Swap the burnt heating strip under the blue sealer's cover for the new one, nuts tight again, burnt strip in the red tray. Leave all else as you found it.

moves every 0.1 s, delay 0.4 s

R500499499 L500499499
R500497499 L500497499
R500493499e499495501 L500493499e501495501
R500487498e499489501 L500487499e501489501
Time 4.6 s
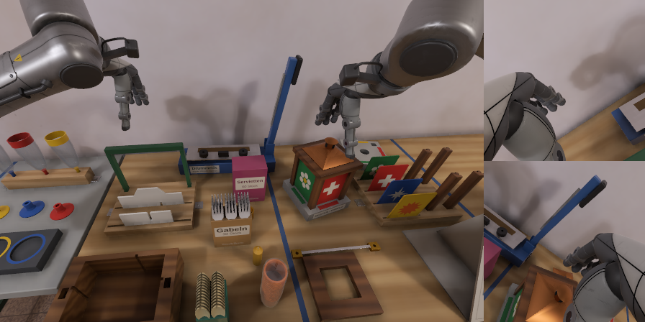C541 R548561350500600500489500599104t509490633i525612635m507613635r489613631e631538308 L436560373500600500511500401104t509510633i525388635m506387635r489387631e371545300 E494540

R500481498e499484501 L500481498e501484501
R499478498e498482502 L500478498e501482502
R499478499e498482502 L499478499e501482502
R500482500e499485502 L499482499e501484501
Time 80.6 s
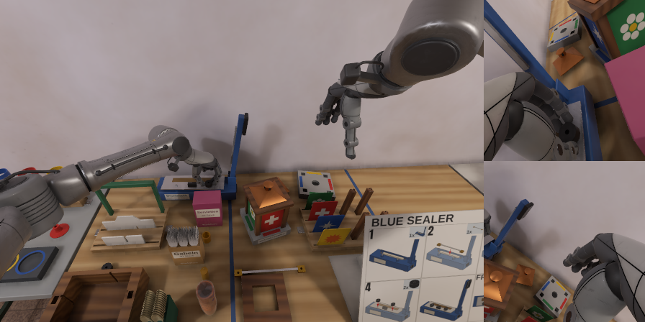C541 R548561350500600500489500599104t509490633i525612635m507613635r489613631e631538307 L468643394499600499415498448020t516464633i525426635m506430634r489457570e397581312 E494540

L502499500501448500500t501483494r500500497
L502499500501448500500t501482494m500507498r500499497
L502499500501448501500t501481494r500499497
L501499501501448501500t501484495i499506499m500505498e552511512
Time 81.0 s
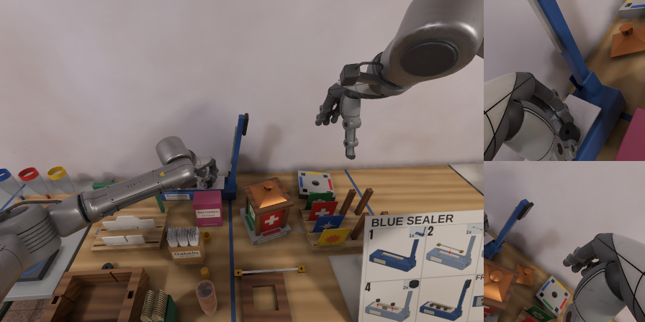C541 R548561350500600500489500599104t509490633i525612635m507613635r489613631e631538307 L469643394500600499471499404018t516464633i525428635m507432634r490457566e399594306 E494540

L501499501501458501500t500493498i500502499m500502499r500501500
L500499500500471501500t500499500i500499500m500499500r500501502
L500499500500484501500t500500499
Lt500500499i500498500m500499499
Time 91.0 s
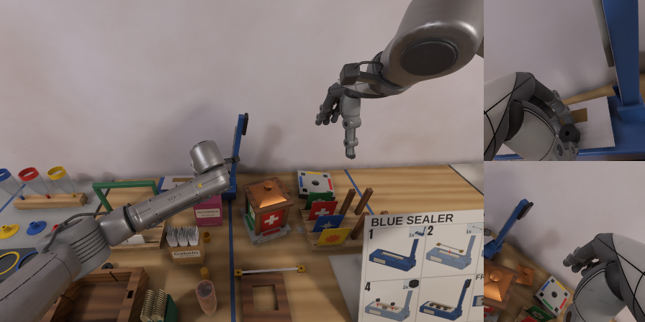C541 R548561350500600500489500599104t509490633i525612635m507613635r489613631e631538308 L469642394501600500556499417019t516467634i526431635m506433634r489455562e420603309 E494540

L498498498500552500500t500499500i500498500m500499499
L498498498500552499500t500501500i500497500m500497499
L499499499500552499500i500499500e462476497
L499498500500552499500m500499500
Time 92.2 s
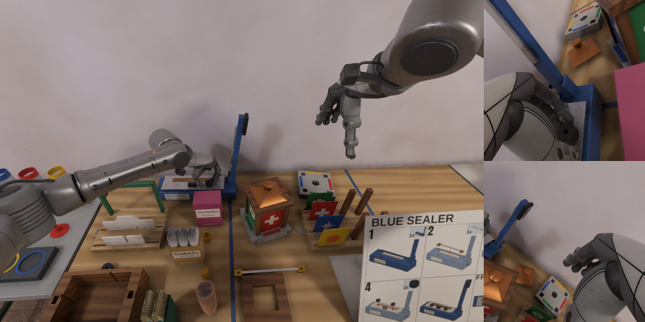C541 R548561350500600500489500599104t509490633i525612635m507613635r489613631e631538307 L468643394498600500408498460030t515472633i526426635m507427635r489456569e398579314 E494540

L499498498500479501500t502490500m500505500
L497499498500458501500t500498499i500502500m500500499
L498499496500452500500t500492496i499506499m500503497r500500497e466513479
L500499496501451499500t501486494i499509498m499509495e478524479
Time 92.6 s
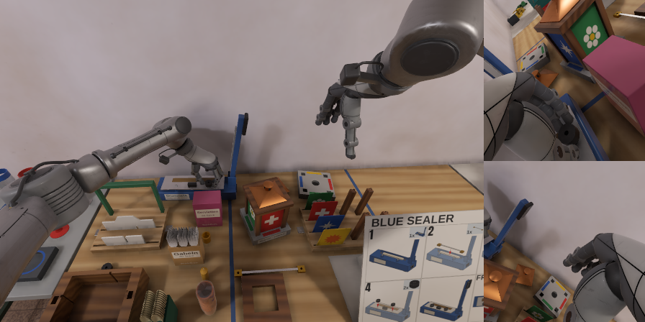C541 R548561350500600500489500599104t509490633i525612635m507613635r489613631e631538307 L469643394500600500400500503024t515468634i525426635m507431636r489456571e409577319 E494540

L502499498501451499500t501485495i499509498m499512495r500500497e491531481
L502498498501451499500t500485495i499510497m499512495r500500497
L502498498502449499500t501484495i499509498m500511496r500500497
L502498499502448500500t501483495r500500497
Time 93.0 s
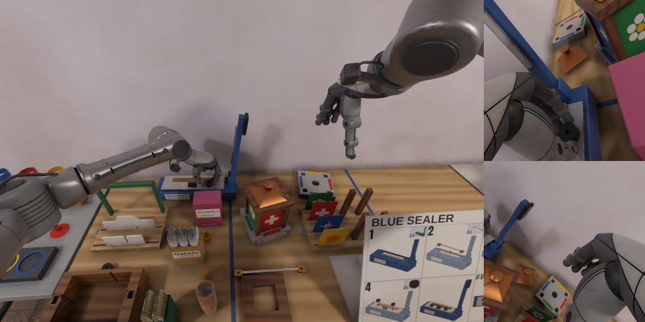C541 R548561350500600500489500599104t509490633i525612635m507613635r489613631e631538307 L468643394498600499419498442019t516464633i525428635m507430635r489456569e396582311 E494540

L502498499501447500500t501483494r500499497
L502498500501447500500t501483494i499507498r500499497
L501498500501447501500t501482494r500499497e550514510
L501498500501451501500t500488497i499504499m500506498r500500499
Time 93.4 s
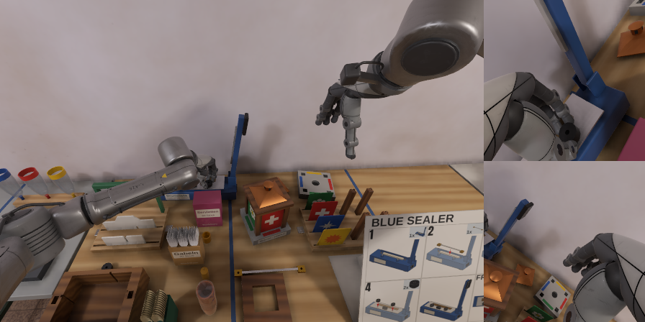C541 R548561350500600500489500599104t509490633i525612635m507613635r489613631e631538307 L469643394500600499488499401018t516466633i526430635m507433635r489456565e400596306 E494540

L501498500501463501500t500497499i500501500m500501500r500500501
L500498500501477501500t500499500i500499500m500499500
L500498500500489501500t500499500i500499500m500499500
L500498500500496501500t500499500i500498500m500499500
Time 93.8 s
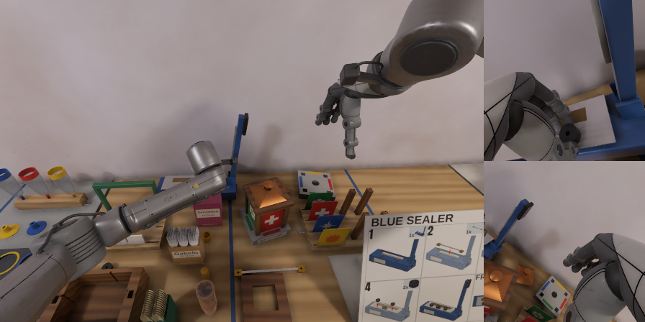C541 R548561350500600500489500599104t509490633i525612635m507613635r489613631e631538308 L469643394501600499551499414019t516467634i525430635m507433635r489455562e419604309 E494540

Lt500499499i500498500m500499499
L500499499t500501499i500497500m500497499
Li500498500m500497500
L499499499500506500500i500501500
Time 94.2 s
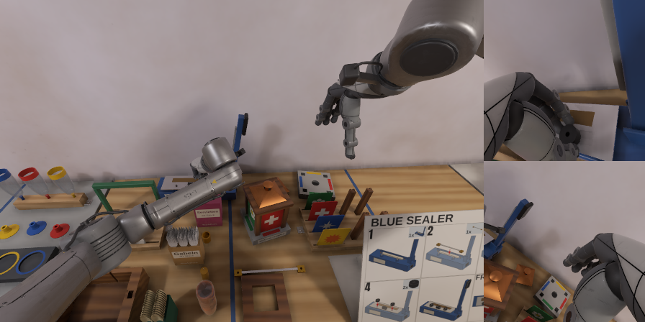C541 R548561350500600500489500599104t509490633i525612635m507613635r489613631e631538307 L469642394500600500568500427023t515469634i525429635m507431635r489455563e426604310 E494540

L499499499500526500500e472496496
L498500499500544500500i500501500
L497499498500551499500t500501500m500498500r500501503
L497498498500552499500i500499500r500501504e452483493
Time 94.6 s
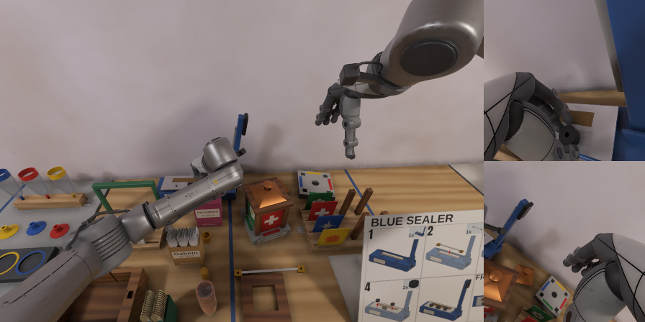C541 R548561350500600500489500599104t509490633i525612635m507613635r489613631e631538307 L469642394500600500566500425027t515470633i525427635m507428635r489455563e425604310 E494540

L499498499500553499500
L499498499500553499500t500501500r500500503
L499498499500553498500t500502501i500499501r500500503
L498498499500552498500r500500503
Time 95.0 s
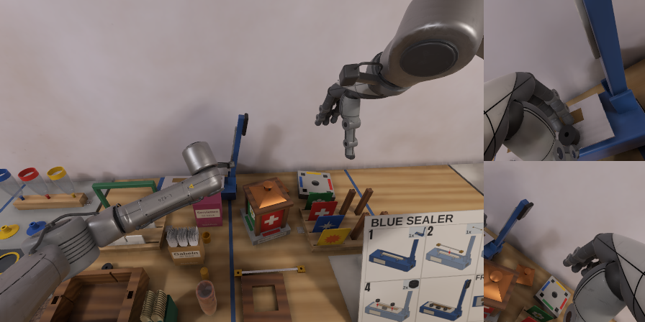C541 R548561350500600500489500599104t509490633i525612635m507613635r489613631e631538307 L469643394498600500493499400028t515471633i525427635m507427635r489456566e406599307 E494540

L498497500499550498500i500499500m500499500r500500502
L498497501499548499500
L500497501500548499500r500500501
L501497499500548499500t500498500m500501500
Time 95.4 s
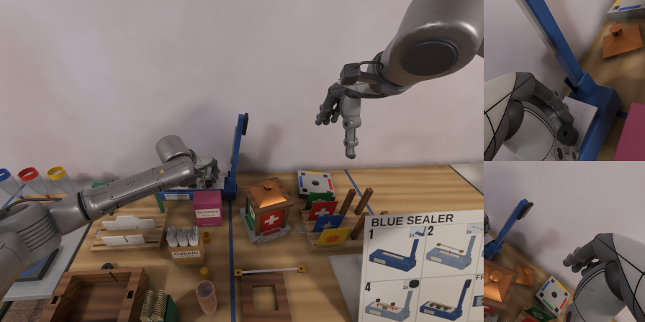C541 R548561350500600500489500599104t509490633i525612635m507613635r489613631e631538307 L469643394498600500432499427030t515473634i526426636m507426635r489456570e395586309 E494540

L502496498499538499500t501495500i500500501m500505500
L502497498499522499500t501492500i500499500m500508500
L500498498499492500500t502490500m500510500
L498499498500464501500t500499499i500503499m500499500
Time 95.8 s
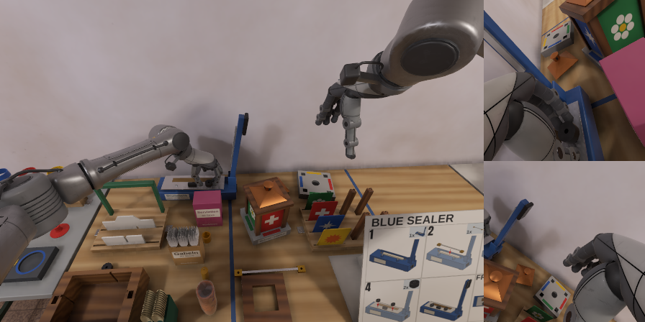C541 R548561350500600500489500599104t509490633i525612635m507613635r489613631e631538307 L468643394499600501401499489031t515473634i526425635m507426635r489456571e405578317 E494540

L497499497500451500500t500492497i500507499m500501498r500500498
L499500496501450499500t501486495i499510498m499506496r500500497e470518478
L501499497501451499500t501482494i499511498m499511495r500500497e485529479
L502498498501450499500t501484495r500500497
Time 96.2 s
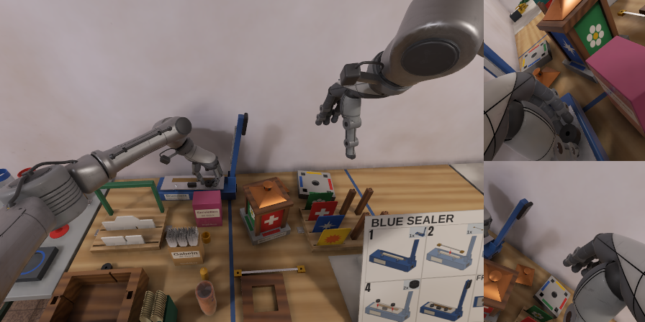C541 R548561350500600500489500599104t509490633i525612635m507613635r489613631e631538307 L468642394498600500404498474023t516467634i526426635m507430636r489456571e403578316 E494540

L502498498501449499500t501483494m500510496r500500497
L502498498502448499500t501482494i498510497m500509497r500500497
L502498499502446500500t501482494r500500497
L502498499501446501500t501481494r500499497
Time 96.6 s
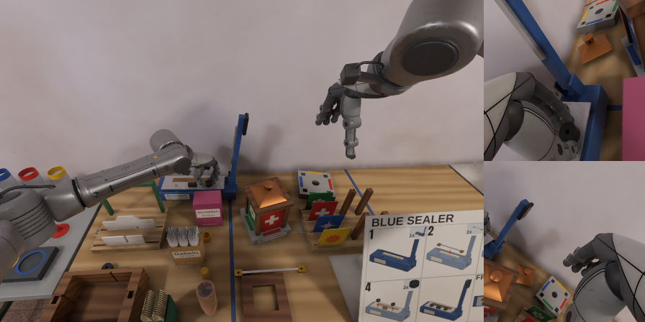C541 R548561350500600500489500599104t509490633i525612635m507613635r489613631e631538307 L468643394499600499438498422019t516465633i526429635m506431634r489456568e395587308 E494540

L502498500501446501500t501481494r500499497
L502499500501447501500t501484495i499508498m500507498e551507514
L501498500501458501500t500493498i500503499m500502499r500501500
L501498500501473501500t500499500i500499500m500499500r500501502
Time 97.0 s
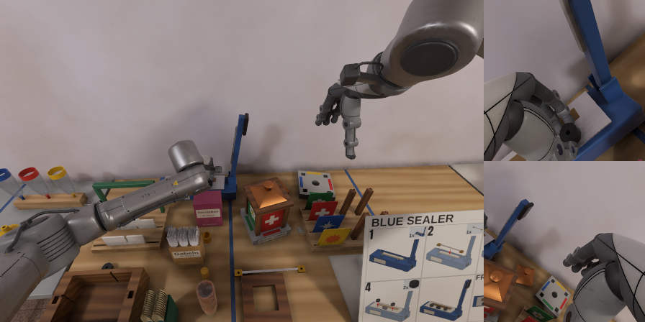C541 R548561350500600500489500599104t509490633i525612635m507613635r489613631e631538307 L469643394500600499510499401019t516466634i526430635m507432634r489456563e407601307 E494540

L500499500501502501500t500499500e500496502
L499499500500532500500t500499500i500498500m500499500e468493496
L498499499500548500500t500500499
L498499499500552500500t500501499i500497500m500498499e452485492
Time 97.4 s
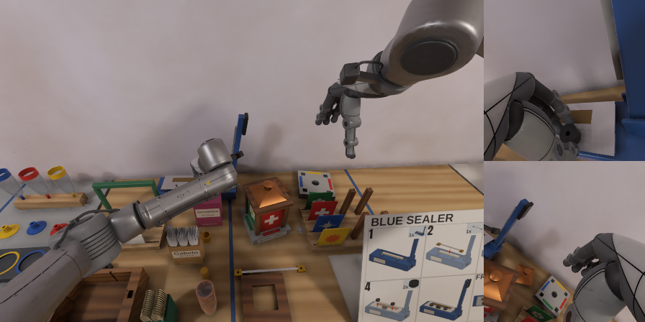C541 R548561350500600500489500599104t509490633i525612635m507613635r489613631e631538308 L469642394500600500565500424021t515468634i526430635m506432635r489456563e423603311 E494540

L498498499500553499500t500502499m500497499
L499498499500554499500i500499500m500497500
L499498499500553498500m500499500
L499497499500553498500t500502501m500499501r500500503
